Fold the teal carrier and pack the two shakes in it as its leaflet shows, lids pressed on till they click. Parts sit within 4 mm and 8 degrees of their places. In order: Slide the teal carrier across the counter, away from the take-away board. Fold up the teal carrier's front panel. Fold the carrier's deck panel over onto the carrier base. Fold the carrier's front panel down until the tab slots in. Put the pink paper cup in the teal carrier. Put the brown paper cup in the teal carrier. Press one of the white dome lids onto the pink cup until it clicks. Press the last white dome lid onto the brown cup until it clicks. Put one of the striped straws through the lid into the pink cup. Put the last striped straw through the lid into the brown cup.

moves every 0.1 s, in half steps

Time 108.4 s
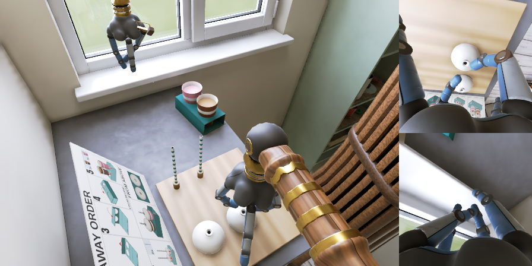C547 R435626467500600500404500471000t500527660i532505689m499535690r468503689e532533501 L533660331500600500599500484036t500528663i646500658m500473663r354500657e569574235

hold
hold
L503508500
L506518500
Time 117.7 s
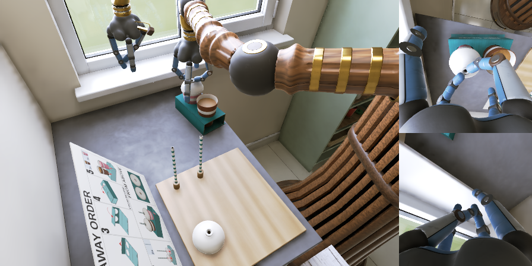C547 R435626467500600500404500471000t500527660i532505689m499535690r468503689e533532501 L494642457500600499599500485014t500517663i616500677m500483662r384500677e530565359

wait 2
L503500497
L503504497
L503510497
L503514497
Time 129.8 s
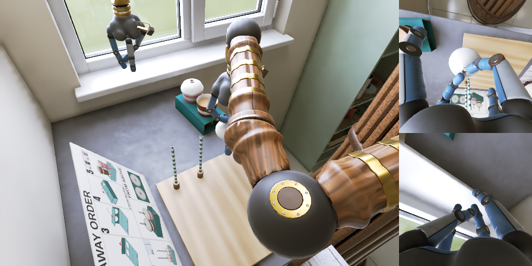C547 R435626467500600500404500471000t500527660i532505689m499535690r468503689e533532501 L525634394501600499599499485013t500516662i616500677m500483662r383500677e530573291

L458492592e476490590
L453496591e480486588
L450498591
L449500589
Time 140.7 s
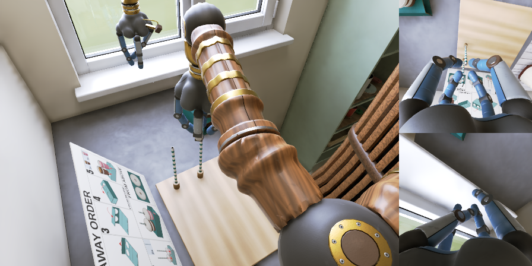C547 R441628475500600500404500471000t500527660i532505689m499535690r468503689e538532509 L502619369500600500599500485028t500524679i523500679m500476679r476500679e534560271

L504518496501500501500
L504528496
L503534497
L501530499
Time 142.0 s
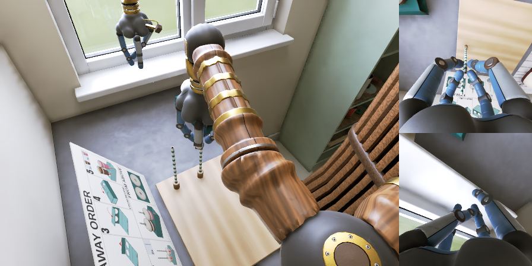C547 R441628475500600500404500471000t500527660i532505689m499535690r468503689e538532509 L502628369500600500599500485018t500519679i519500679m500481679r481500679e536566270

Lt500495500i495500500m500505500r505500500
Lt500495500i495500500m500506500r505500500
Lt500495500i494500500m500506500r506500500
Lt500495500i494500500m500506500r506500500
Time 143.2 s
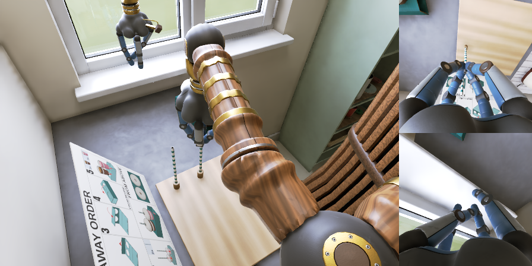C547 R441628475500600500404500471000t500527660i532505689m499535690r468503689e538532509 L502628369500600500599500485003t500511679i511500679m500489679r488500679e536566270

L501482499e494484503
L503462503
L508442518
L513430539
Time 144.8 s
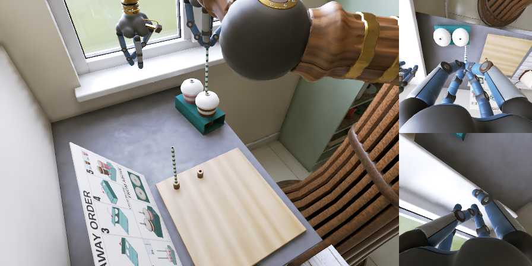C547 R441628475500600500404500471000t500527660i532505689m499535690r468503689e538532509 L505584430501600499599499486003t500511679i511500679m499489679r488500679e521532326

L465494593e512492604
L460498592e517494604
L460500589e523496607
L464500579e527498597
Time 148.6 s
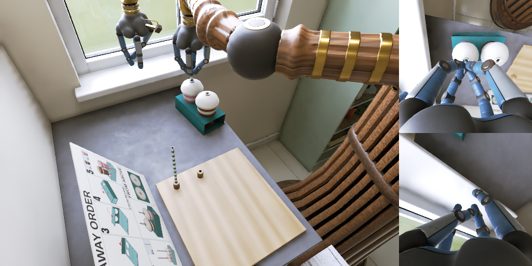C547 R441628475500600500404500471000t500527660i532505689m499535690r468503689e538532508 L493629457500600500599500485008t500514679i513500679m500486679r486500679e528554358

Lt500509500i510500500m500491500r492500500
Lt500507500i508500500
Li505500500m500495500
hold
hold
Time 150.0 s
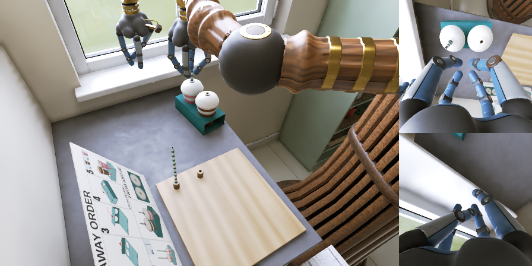C547 R441628475500600500404500471000t500527660i532505689m499535690r468503689e538532508 L491618437499600500599501485028t500524679i524500679m500476679r476500679e522549340

L488494393e489500410
L490492394e494502410
L490492394e499502411
L490494394499502499500e504506411
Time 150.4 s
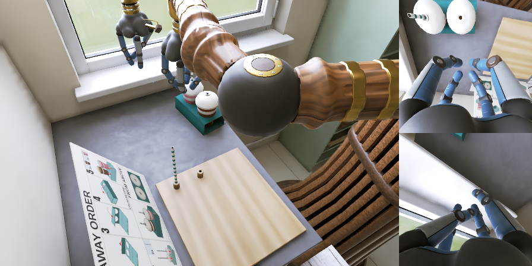C547 R441628475500600500404500471000t500527660i532505689m499535690r468503689e538532509 L488617414499600500599501485028t500524679i524500679m500476679r476500679e521548317

L490494394e509506412
L490494394e512502415
L491494393e514498417
L490492394e519500419
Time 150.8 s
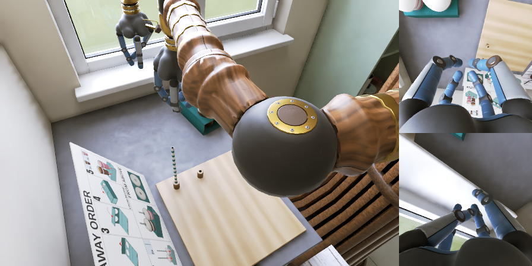C547 R441628475500600500404500471000t500527660i532505689m499535690r468503689e538532509 L485616391499600500599501484028t500524679i524500679m500476679r476500679e524549296

L490492394e523504420
L490494394e526504423
L491494396e528498427
L491496401e530500430
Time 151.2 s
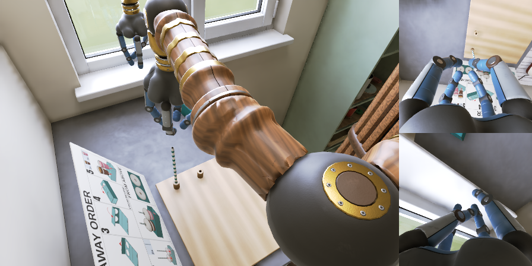C547 R441628475500600500404500471000t500527660i532505689m499535690r468503689e538532509 L483615368499600500599501484028t500524679i524500679m500476679r476500679e530548276

L490500411e528502441
L495516444
L501528479
L501520499
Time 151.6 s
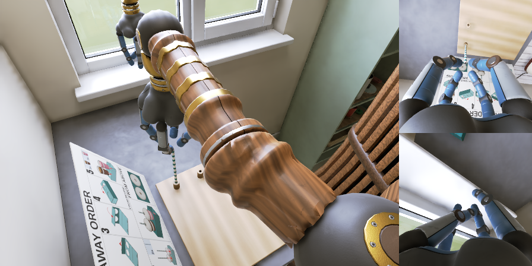C547 R441628475500600500404500471000t500527660i532505689m499535690r468503689e538532509 L482619358500600500599500484028t500524679i524500679m500476679r476500679e535550267

hold
hold
hold
hold
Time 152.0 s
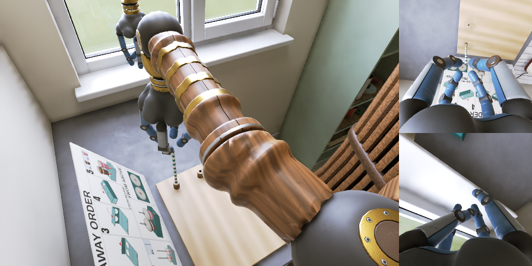C547 R441628475500600500404500471000t500527660i532505689m499535690r468503689e538532509 L482619358500600500599500485028t500524679i524500679m500476679r476500679e535551268

hold
hold
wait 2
L504508498
L506518497
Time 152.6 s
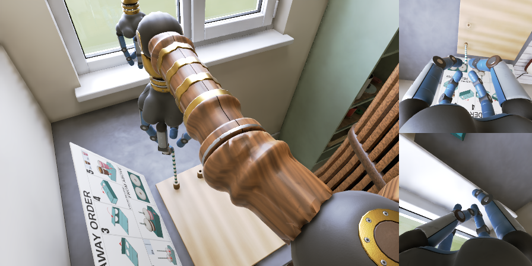C547 R441628475500600500404500471000t500527660i532505689m499535690r468503689e538532509 L482620358500600500599500485028t500524679i524500679m500476679r476500679e535551268

L506528497
L503534497
L501530499
L503522497e501510501
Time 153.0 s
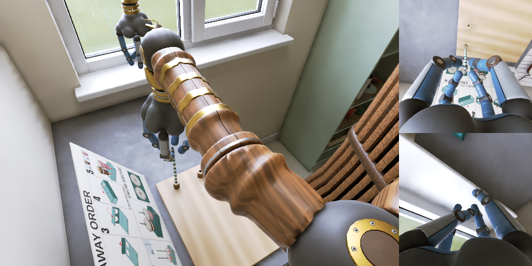C547 R441628475500600500404500471000t500527660i532505689m499535690r468503689e538532509 L482627358500600500599500485028t500524679i524500679m500476679r476500679e535556268

L503510497
hold
hold
Lt500497500i497500500m500504500r503500500
Lt500495500i494500500m500506500r505500500
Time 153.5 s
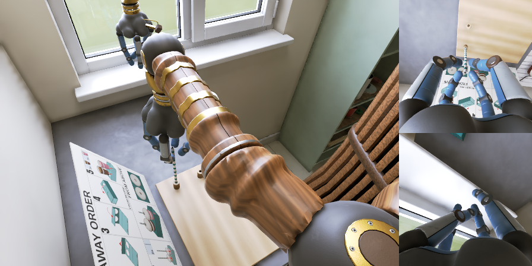C547 R441628475500600500404500471000t500527660i532505689m499535690r468503689e538532509 L482628358500600500599500485027t500523679i523500679m500476679r476500679e535556268

Lt500495500r505500500
Lt500494500i494500500m500507500r506500500
Lt500495500i494500500m500507500r506500500
Lt500494499i494500499m500507499r506500499
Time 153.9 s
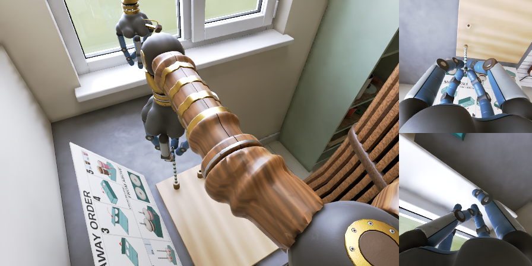C547 R441628475500600500404500471000t500527660i532505689m499535690r468503689e538532509 L482628358500600500599500485013t500516679i517500680m500484680r483500679e535556268

Lt500494500i493500500m500507499r506500500
Lt500495500i494500499m500507499r506500499
Lt500501500i494500500m500501500r506500500
Lt500497498i496500498m500504498r503500498
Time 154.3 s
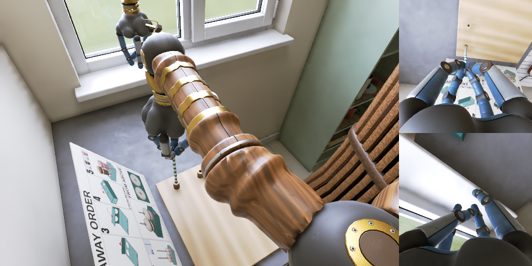C547 R441628475500600500404500471000t500527660i532505689m499535690r468503689e538532509 L482628358500600500599500485005t500512680i512500680m500488680r487500680e535555268

Lt500494496i492500495m500508495r507500495
Lt500490495i488500492m500513492r511500492
Lt500490495i487500492m501514492r513500492
hold
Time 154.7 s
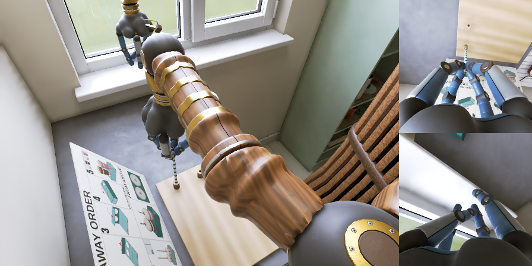C547 R441628475500600500404500471000t500527660i532505689m499535690r468503689e538532509 L482628358500600500599500485003t500511679i510500679m499489679r488501679e535556268

Lr512499493
hold
hold
L503484497
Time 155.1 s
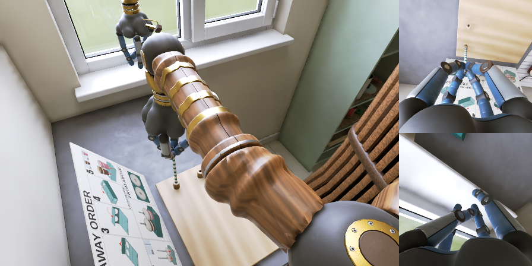C547 R441628475500600500404500471000t500527660i532505689m499535690r468503689e538532509 L482628358500600500599500485003t500511679i510500679m499489679r488500679e535556268

L504466501
L509448517
L517440538501500499500e482472527
L525444562e474468545
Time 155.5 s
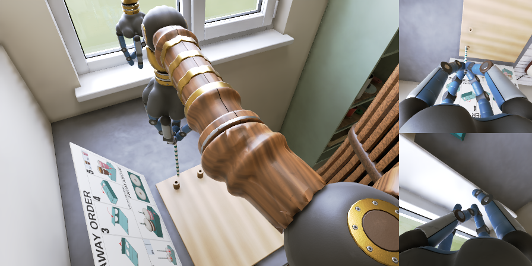C547 R441628475500600500404500471000t500527660i532505689m499535690r468503689e538532509 L484616364500600501599500485003t500511679i510500679m499489679r488500679e533551270

L528452576
L531454584
L531454584
L531456581e474476572
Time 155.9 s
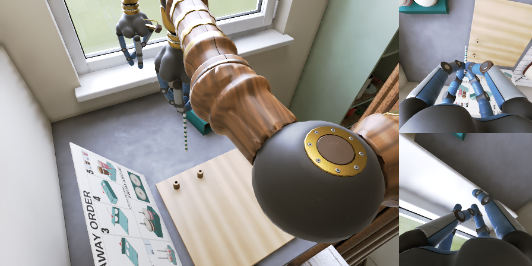C547 R441628475500600500404500471000t500527660i532505689m499535690r468503689e538532509 L490606383500600500599500485002t500511679i510500679m499489679r488500679e527545283

L531456581e477472571
L531454581
L531454581
L532454583
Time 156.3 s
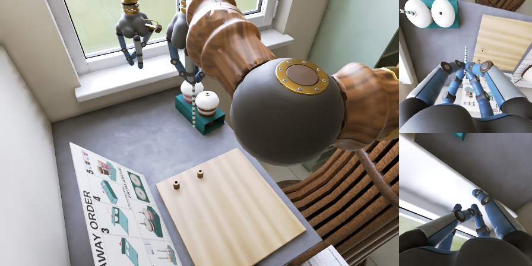C547 R441628475500600500404500471000t500527660i532505689m499535690r468503689e538532509 L497596402500600500599500485002t500511679i510500679m499489679r488500679e523539299

L532456583e488476580
L531456581e492468578
L532456580
L532456580
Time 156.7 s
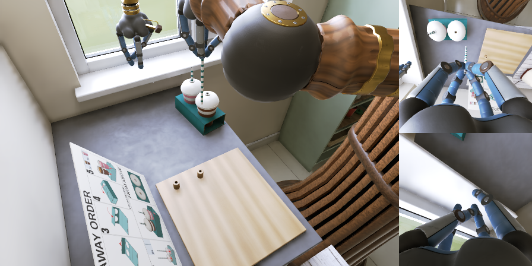C547 R441628475500600500404500471000t500527660i532505689m499535690r468503689e538532509 L503587421500600500599500485002t500511679i510500679m499489679r488500679e521533317

L531456581
L529474574
L524492559e505494562
L514512532e502502535
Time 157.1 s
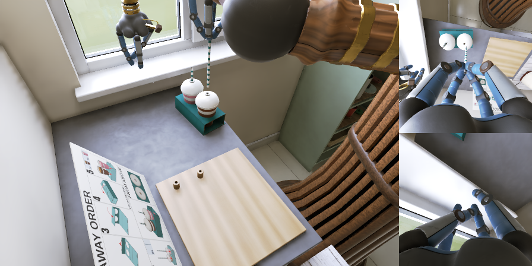C547 R441627476500600500404500471000t500527660i532505689m499535690r468503689e538532509 L508583436500600500599499485002t500511679i510500679m499489679r488500679e522529333

L506524508e500514508
L503520494
hold
hold
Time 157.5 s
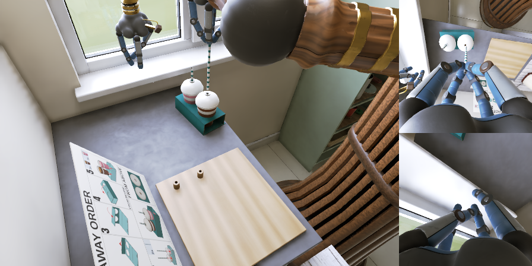C547 R441628475500600500404500471000t500527660i532505689m499535690r468503689e538532508 L508586436500600500599500485002t500511679i510500679m499489679r488500679e522531334

Li488502493m500514492r512499494
hold
hold
hold
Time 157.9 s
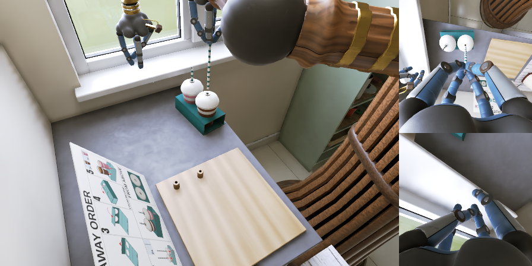C547 R441628475500600500404500471000t500527660i532505689m499535690r468503689e538532509 L508586437500600500599500485003t500511679i510500679m499489679r488500679e522531334

hold
L501510499
L501522501
L501526501
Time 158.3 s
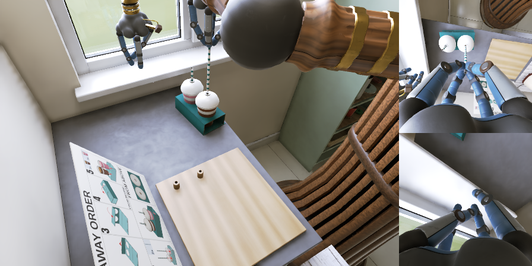C547 R441628475500600500404500471000t500527660i532505689m499535690r468503689e538532509 L508590437500600500599500485003t500511679i510500679m499489679r488500679e522533334

L503524500
L503524497
L503528497
L503542497e500522497
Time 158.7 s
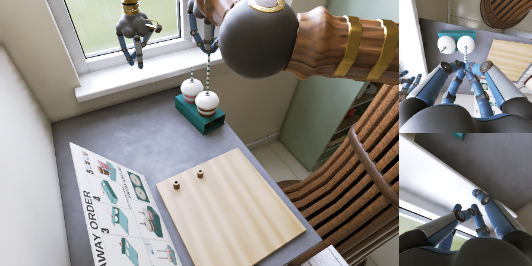C547 R441628475500600500404500471000t500527660i532505689m499535690r468503689e538532509 L508596437500600500599500485003t500511679i510500679m499489679r488500679e521537334

L503558497e499530499
L503572497e500542500
L506580497e501548499
L506584497e503550497
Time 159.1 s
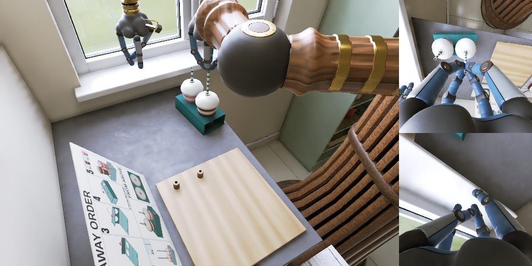C547 R441628475500600500404500471000t500527660i532505689m499535690r468503689e538532509 L508613437501600500599500485003t500511679i510500679m499489679r488500679e521545333

L503580497501498501500e503544500
L503566497
L503546497
L504532498
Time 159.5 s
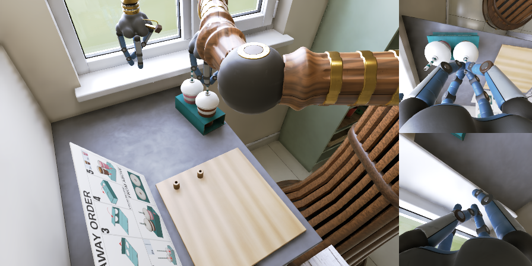C547 R441628475500600500404500471000t500527660i532505689m499535690r468503689e538532509 L508627437500600500599500486003t500511679i510500679m499489679r488500679e522553333

L503522497
L503510497
Lt500494496i491501495m501511494r509500495
Lt500498499i497500498m500504498r503500498
Lt500501500i501500500m500499500r499500500
Lt500501500i501500500m500498500r499500500
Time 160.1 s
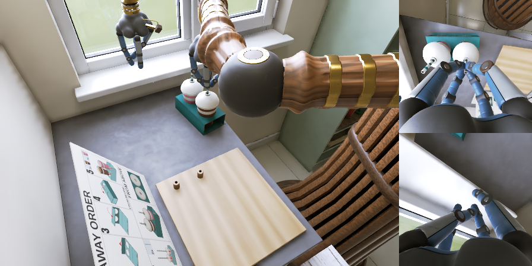C547 R441628475500600500404500471000t500527660i532505689m499535690r468503689e538532509 L508629437500600501599500486004t500512679i511500679m499488680r487500679e522555333

Lt500502500i502500500m500498500r498500500
Lt500502500i502500500m500498500r498500500
Lt500506500i507500500m500494500r494500500
Lt500508500i509500500m500491500r492500500
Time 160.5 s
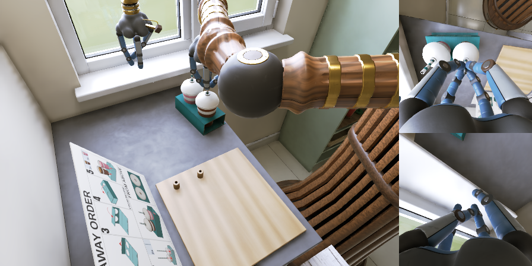C547 R441628475500600500404500471000t500527660i532505689m499535690r468503689e538532509 L508630437500600501599500486010t500515679i514500679m499486679r485500679e522555333

hold
Lm500495500
Li502500500
hold
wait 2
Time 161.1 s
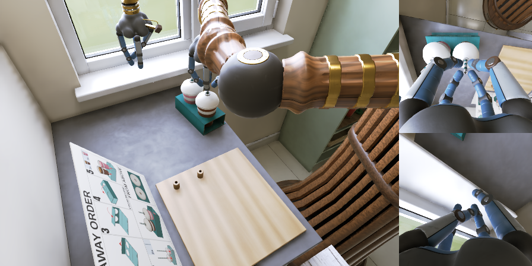C547 R441628475500600500404500471000t500527660i532505689m499535690r468503689e538532509 L508629437500600501599500486024t500522679i522500679m499478679r478500679e522555333

L504486498
L504468498
L504448498e497472506
L511436497t500502500i502500500m501498500r498500500e497466503
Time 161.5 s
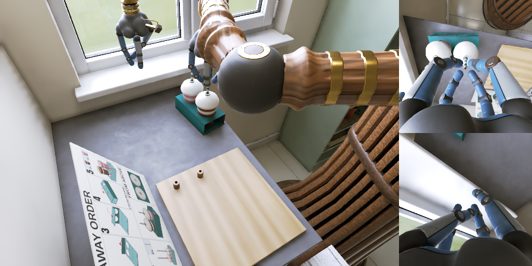C547 R441628475500600500404500471000t500527660i532505689m499535690r468503689e538532509 L508623437500600501599500486024t500522679i522500679m499478679r478500679e522551332

L538442497t500508500i508500500m501492500r492500500e497470506
L568458501t500513500i513500500m500487500r487500500e499480504
L585468500t500516500i516500500m500484500r484500500
L591474500
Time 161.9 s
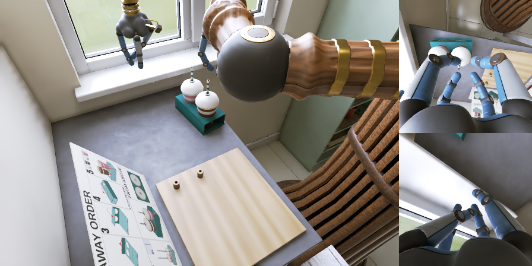C547 R441628475500600500404500471000t500527660i532505689m499535690r468503689e538532509 L521613437499600501599501486047t500534679i533500679m500467679r467500679e521546332

L586480502e502496516
L578484502e502494518
L559488501e502498516
L538492497e502504510
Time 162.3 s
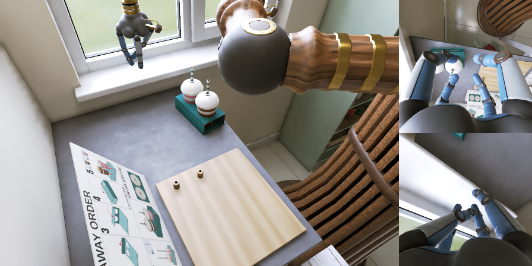C547 R441628475500600500404500471000t500527660i532505689m499535690r468503689e538532508 L538609438499600501599501486060t500540679i539500679m500460679r460500679e521545335

L518494498e500500503
Le500500503
L503498497
hold
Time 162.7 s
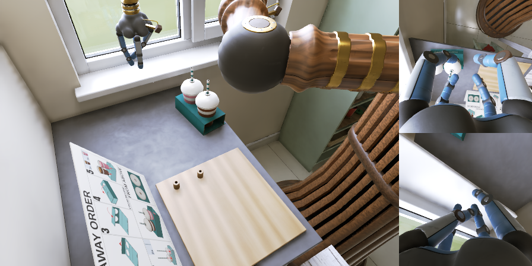C547 R441628475500600500404500471000t500527660i532505689m499535690r468503689e538532508 L539609438500600501599500486060t500540679i540500679m500460679r460500679e521544335

hold
hold
hold
hold
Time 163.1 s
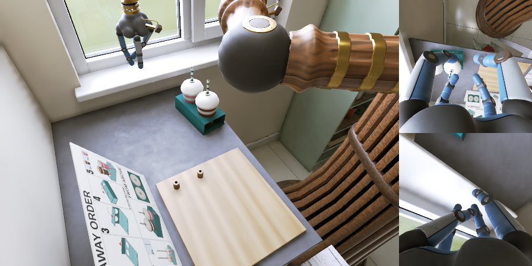C547 R441628475500600500404500471000t500527660i532505689m499535690r468503689e538532508 L540609438500600501599500486060t500540679i540500679m500460679r460500679e521544335

hold
hold
hold
hold
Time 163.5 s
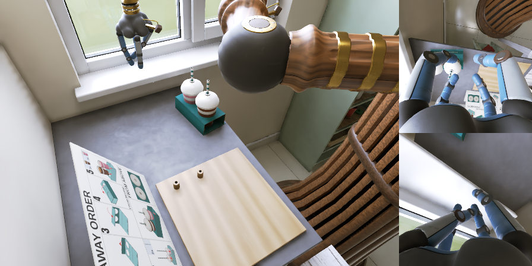C547 R441628475500600500404500471000t500527660i532505689m499535690r468503689e538532508 L540609438500600501599500486060t500540679i540500679m500460679r460500679e521544335

done
